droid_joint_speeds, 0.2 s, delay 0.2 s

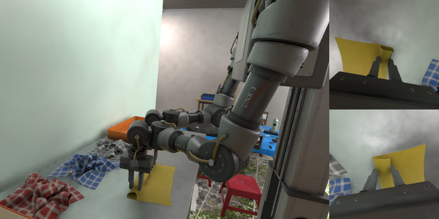R joints 12 -7 -32 78 13 -92 -75, 443 -49 32, 0 0 -100, -100 -8 0, 37. L joints 9 -2 -31 84 50 -94 -104, 428 137 30, 0 0 -100, 100 8 0, 23. Torso joints 916. Base. Camera 201 670 452, 25 -94 -21, -96 -27 8

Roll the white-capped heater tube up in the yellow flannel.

[0.00, 0.00, 0.00, 0.00, 0.00, 0.00, 0.00, 0.69, 0.00, 0.00, 0.00, 0.00, 0.00, 0.00, 0.00, 0.81, 0.000, 0.000, 0.000, 0.00]
